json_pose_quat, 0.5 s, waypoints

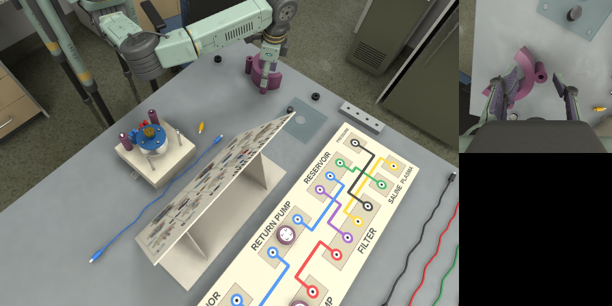R 725 218 76, 0 0 -100, 43 -90 0, 66. Base. Camera 1075 -373 783, -30 37 -88, 74 67 3
{"arm": {"position": [0.725, 0.218, 0.076], "rotation": [0.001, -0.976, -0.218, -0.001], "gripper": 0.066}, "base": [0.000, 0.000, 0.000]}

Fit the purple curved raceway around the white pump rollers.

{"arm": {"rotation": [0.001, -0.976, -0.218, 0.000], "gripper": 0.026}}
